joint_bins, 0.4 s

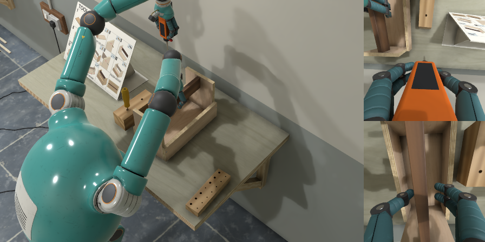R joints 149 7 -121 55 -30 73 130, 481 164 160, -1 0 -100, -30 95 0, 40, tips 0 -29 145, 12 28 147, -12 28 147. L joints 146 70 -112 56 -61 103 118, 572 381 337, 2 1 -100, -29 96 0, 35, tips 0 26 144, 12 -26 146, -12 -26 146. Torso joints 416. Base. Camera -136 -1044 1605, 31 58 -76, 86 -50 -3

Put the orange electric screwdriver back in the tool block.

130 129 129 126 129 132 127 81 128 128 128 128 128 128 128 128 128 126 147 141 165 122 123 56 40 128 128 128 128 128 128 128 128 128 128 128 128 128
